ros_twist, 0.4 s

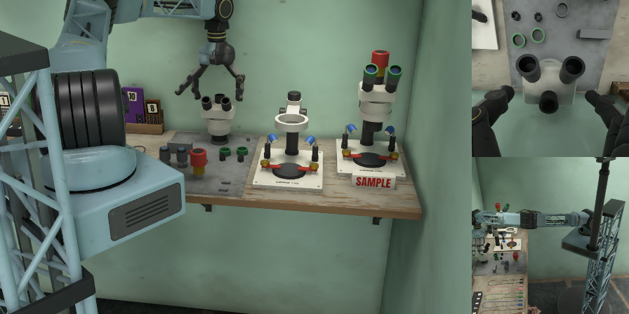R 780 482 171, 0 -1 -100, -61 80 0, 115, tips 0 -71 176, 30 125 157, 0 68 178, -30 124 157. Base. Camera -305 -753 717, 62 66 -43, 73 -69 -1

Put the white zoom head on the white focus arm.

twist: {linear: {x: -0.003, y: 0.000, z: -0.014}, angular: {x: 0.00, y: 0.00, z: 0.02}}
gripper: {position: 0.115}
thumb: {thumb_x: 0.000, thumb_y: 0.000, thumb_z: 0.000}
index: {index_x: 0.000, index_y: 0.000, index_z: 0.000}
middle: {middle_x: 0.000, middle_y: 0.000, middle_z: 0.000}
ring: {ring_x: 0.000, ring_y: 0.000, ring_z: 0.000}
cmd_vel: {linear: {x: 0.000, y: 0.000}, angular: {z: 0.000}}
